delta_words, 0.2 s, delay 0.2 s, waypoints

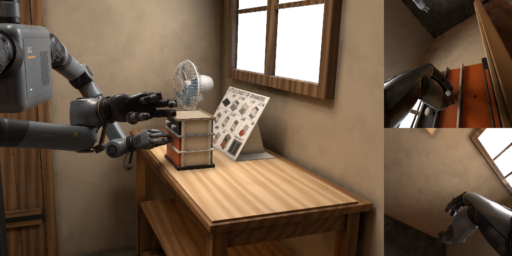R -74 164 917, 52 -12 -84, 83 -15 54, 50, tips 17 14 124, 27 80 125, 6 80 125, -13 40 67. L -93 403 1628, 94 1 33, -28 55 78, 10, tips 17 -31 124, 24 -57 125, 6 -58 124, -14 -42 56. Base. Camera 1262, 0 21 98, 100 -1 0

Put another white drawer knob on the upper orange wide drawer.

R right 0 close 1t500500500i500499500m500500500r500500500 L away 1 tipaway 49 cw 1 tipleft 17 close 10t501488497i500505498m500504498r500500500 B500500500
